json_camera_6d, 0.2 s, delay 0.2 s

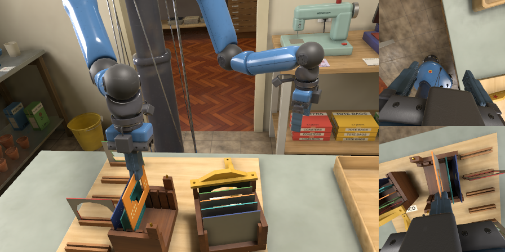R -127 113 678, 6 92 39, -98 -2 21, 1. L 370 -21 940, 11 82 57, -55 52 -65, 94. Base. Camera 675, -11 -82 -57
{"right": {"position": [-0.127, 0.113, 0.678], "rotation": [-0.197, 0.391, -0.899, -0.978, -0.019, 0.206], "gripper": 0.001}, "left": {"position": [0.370, -0.021, 0.940], "rotation": [0.827, 0.242, -0.508, -0.552, 0.523, -0.650], "gripper": 0.094}, "base": [0.000, 0.000, 0.000]}

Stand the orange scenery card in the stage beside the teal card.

{"right": {"position": [-0.125, 0.132, 0.692], "rotation": [-0.196, 0.391, -0.899, -0.979, -0.020, 0.204], "gripper": 0.000}, "left": {"position": [0.370, -0.021, 0.940], "rotation": [0.827, 0.242, -0.508, -0.552, 0.523, -0.650], "gripper": 0.094}, "base": [0.000, 0.000, 0.000]}
